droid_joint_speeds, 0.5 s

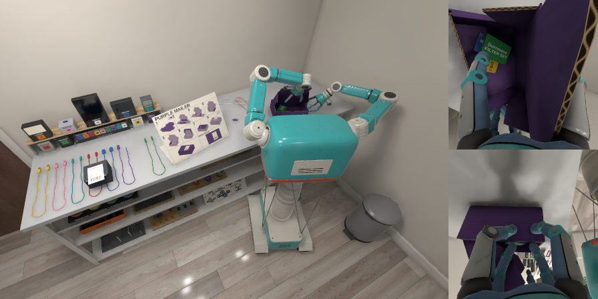R joints 81 76 -72 108 -57 55 85, 472 -194 75, 5 63 -78, -71 57 41, 34, tips 0 -23 123, 25 0 123, 0 24 124, -26 0 124. L joints 128 24 -90 92 83 -77 -38, 495 -59 177, 62 0 -78, 55 70 45, 126, tips 0 73 123, 73 0 123, 0 -72 123, -73 0 123. Torso joints 297. Base. Camera -757 461 973, 68 -3 -73, -4 -100 0

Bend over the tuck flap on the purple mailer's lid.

[0.00, 0.00, 0.00, 0.00, 0.00, 0.00, 0.00, 0.84, 0.000, 0.000, 0.000, 0.000, 0.000, 0.000, 0.000, 0.014, -0.001, 0.009, 0.000, -0.003, 0.00, 0.00, 0.00, 0.00, 0.00, 0.00, 0.00, 0.00, 0.000, 0.000, 0.000, 0.000, 0.000, 0.000, 0.000, 0.000, 0.000, 0.000, 0.000, 0.000, 0.000, 0.000, 0.000, 0.000]
